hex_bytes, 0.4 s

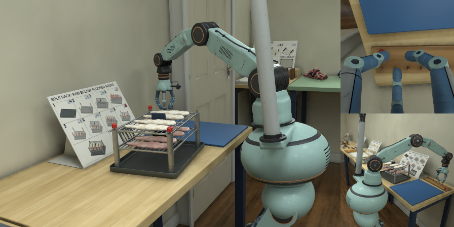R -44 406 1897, 0 100 -1, -89 0 -45, 32, tips 0 -24 147, 20 12 146, -21 12 146. Base. Camera 495, -1 23 97, 100 4 0

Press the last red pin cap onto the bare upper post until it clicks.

6516D19157FD81979EC5B800800800800800800800800800800800800
